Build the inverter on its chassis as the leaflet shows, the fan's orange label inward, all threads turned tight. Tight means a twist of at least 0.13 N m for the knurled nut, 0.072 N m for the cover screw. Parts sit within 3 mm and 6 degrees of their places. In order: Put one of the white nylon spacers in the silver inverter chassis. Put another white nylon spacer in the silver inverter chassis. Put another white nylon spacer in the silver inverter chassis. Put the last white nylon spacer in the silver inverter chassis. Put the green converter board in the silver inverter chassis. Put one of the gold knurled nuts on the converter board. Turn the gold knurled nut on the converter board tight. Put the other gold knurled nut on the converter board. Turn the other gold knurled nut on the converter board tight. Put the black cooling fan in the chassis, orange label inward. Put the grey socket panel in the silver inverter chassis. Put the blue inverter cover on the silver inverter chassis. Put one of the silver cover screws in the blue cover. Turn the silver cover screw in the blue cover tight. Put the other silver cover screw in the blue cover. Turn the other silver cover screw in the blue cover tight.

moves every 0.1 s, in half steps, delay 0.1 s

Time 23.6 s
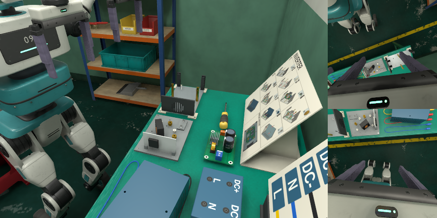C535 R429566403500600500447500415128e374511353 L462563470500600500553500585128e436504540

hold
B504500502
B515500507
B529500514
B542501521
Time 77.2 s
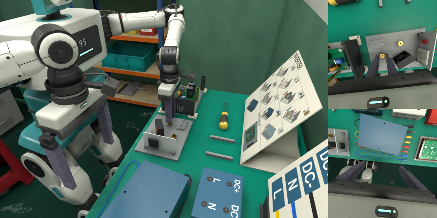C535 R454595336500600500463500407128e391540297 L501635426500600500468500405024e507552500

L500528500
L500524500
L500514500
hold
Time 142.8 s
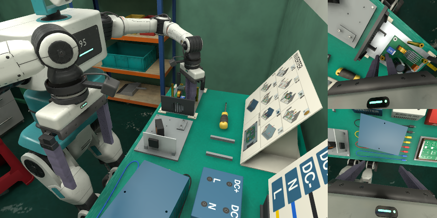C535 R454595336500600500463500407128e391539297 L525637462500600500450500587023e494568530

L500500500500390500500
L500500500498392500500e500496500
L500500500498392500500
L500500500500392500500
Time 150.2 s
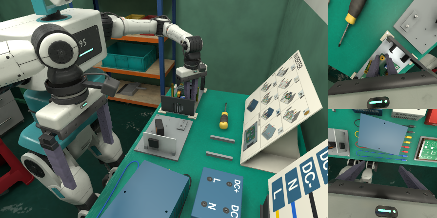C535 R454595336500600500463500407128e391539297 L524638461500600500418500443023e493570530

L500500500500392500500
L500500500500392500500e500498502
L500500500500392500500
L502500500500390500500
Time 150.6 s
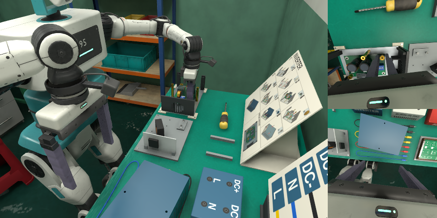C535 R454595336500600500463500407128e391539297 L524637462500600500485500401023e493571530

L500500500500390500500
L500500500500392500500
L500500500500392500500
L500500500500392500500
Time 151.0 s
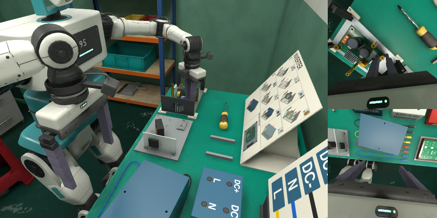C535 R454595336500600500463500407128e391539297 L525637462500600500563499422023e493572530

L500500500500392502500e500500500
L500500500500396502486
L500500500500420500500
L500500500500450500500
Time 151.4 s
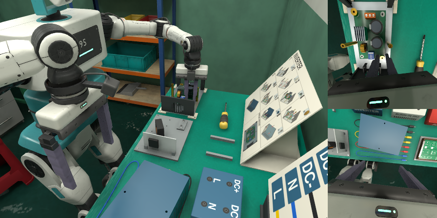C535 R454595336500600500463500407128e391539297 L525637462500600500599500489023e493572530

L500500500500476500500
hold
L500500500500498500500
hold
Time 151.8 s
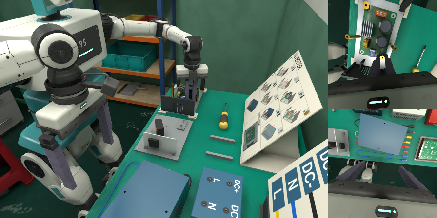C535 R454595336500600500463500407128e391539297 L525637462500600500600500505017e493573530

hold
hold
L500500500500544500500
L500500500500588500500
L500500500500604500500
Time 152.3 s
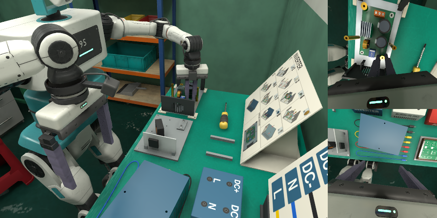C535 R454595336500600500463500407128e391539297 L525637462500600500600500493017e493573530

L500500500500604500500
L500500500500604498500e502490500
L500500500500604498500
L500500500500604500500
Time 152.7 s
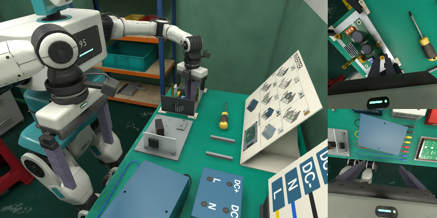C535 R454595336500600500463500407128e391539297 L525637462500600500565500424017e493572530

L500500500500604500500
L500500500500602500500
L500500500500602500500
L500500498500604500500
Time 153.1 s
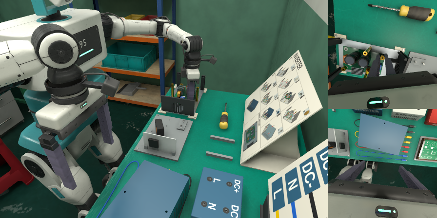C535 R454595336500600500463500407128e391539297 L525637462500600500493500400017e493571530

L500500498500604500500
L500500498500604500500e502490500
L500500500498604500500
L500500500498604500500
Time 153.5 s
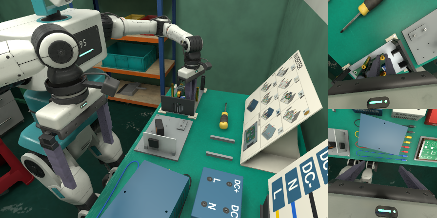C535 R454595336500600500463500407128e391539297 L525637462500600500424500434017e493570530

L500500500500604500500
L500500498500604498500
L500500498500604500500
L500500498500604500500
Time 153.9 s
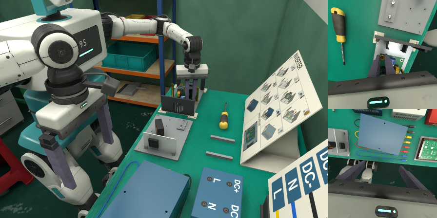C535 R454595336500600500463500407128e391539297 L525637462500600500400500507017e493569530

L500500500500604500500
L500500500500604500500
L500500500500604500500e499492504
L500500498498604500500
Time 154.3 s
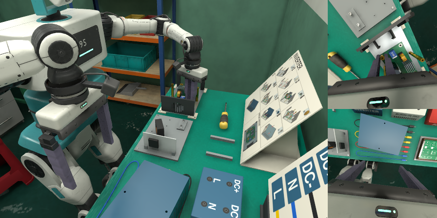C535 R454595336500600500463500407128e391539297 L525637462500600500435500576017e493569530

L500500498500604500500
L500500498500604500500
L500500500500604500500
L500500500498604500500
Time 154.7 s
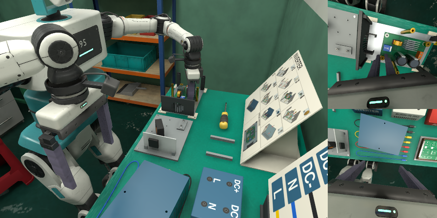C535 R454595336500600500463500407128e391539297 L525637462500600500508500600017e494568530

L500500500498598500500
L500500500500576500500e502492498
L500500500500548500510
L500500500500508500506
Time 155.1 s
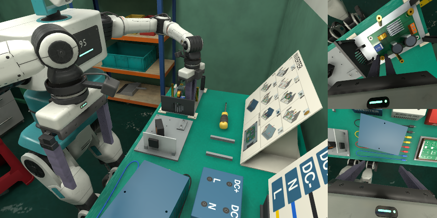C535 R454595336500600500463500407128e391539297 L525638462500600500570500571017e494567530

L500500500500472500500
L500500500500436500500
L500500500500408500500
L500500500500396500500
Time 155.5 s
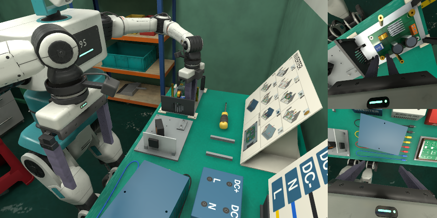C535 R454595336500600500463500407128e391539297 L525637462500600500557500582027e494567530

L500500500500394500500
L500500500500394500500
L500500500500396500500e500500500
L500500500500396502500
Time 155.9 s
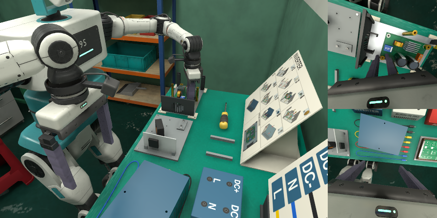C535 R454595336500600500463500407128e391539297 L525637462500600500482500598023e493568530

L500500498500396502500
L500500500500394500500
L500500500500394500500
L500500500500396500500
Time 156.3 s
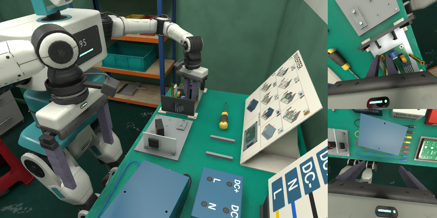C535 R454595336500600500463500407128e391539297 L525637461500600500417500556023e493569530

L500500500500396500500e500496502
L500500500500394500500
L500500500500394500500
L500500500500396500500
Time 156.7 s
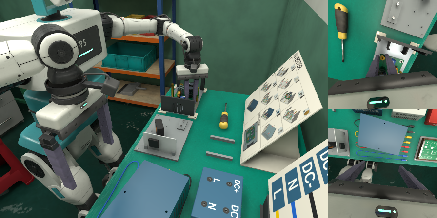C535 R454595336500600500463500407128e391539297 L525637461500600500402500480023e493569530

L500500500500396500500
L500500500500396500500
L500500500500394500500
L500500500500394500500
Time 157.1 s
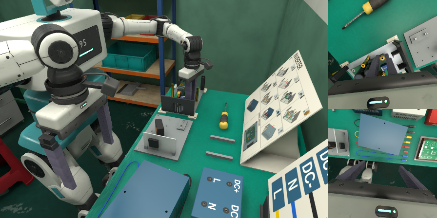C535 R454595336500600500463500407128e391539297 L525637461500600500446500416023e493570530

L500500500500396500500e500496502
L500500500500396500500
L500500500500394500500
L500500500500394500500
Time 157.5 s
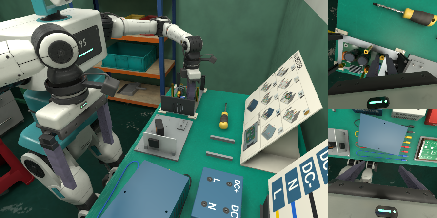C535 R454595336500600500463500407128e391539297 L525637461500600500522500402023e493570530

L500500500500400500486
L500500500500424500500
L500500500500450500500
L500500500500476500500
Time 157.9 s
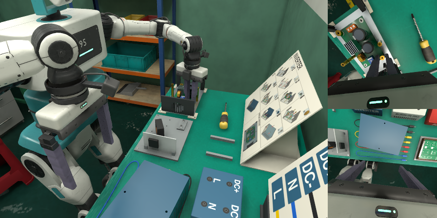C535 R454595336500600500463500407128e391539297 L525637461501600500580499440017e493572530

hold
hold
L500500500500500500500
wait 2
L500500500500546500500
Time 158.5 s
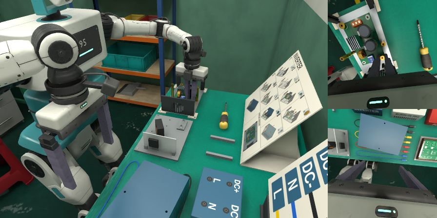C535 R454595336500600500463500407128e391539297 L525637462501600500586500450016e493572530

L500500500500592500500
L500500500500608500500
L500500500500610500500
L500500500500610500500e502490500
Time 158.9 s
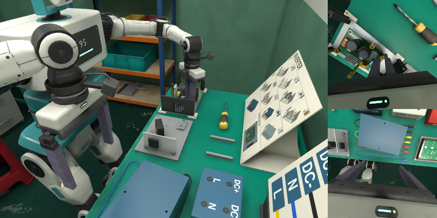C535 R454595336500600500463500407128e391539297 L524637462500600500538500408016e493572530

L500500500500610500500
L500500500500610500500
L500500498500610498500
L500500498500610498500
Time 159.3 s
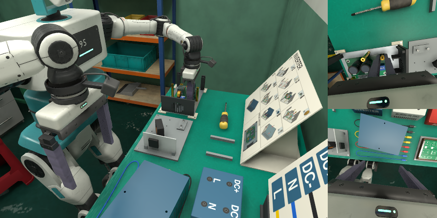C535 R454595336500600500463500407128e391539297 L524637462500600500457500410016e493570530

L500500498500610500500
L500500498500610500500
L500500498500610500500
L500500498500608500500e502490500
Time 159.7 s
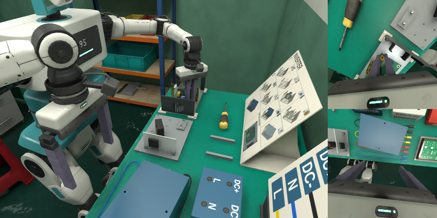C535 R454595336500600500463500407128e391539297 L525638462500600500404500471016e493570530

L500500498500610500500
L500500498500610500500
L500500498500610500500
L500500498500610500500
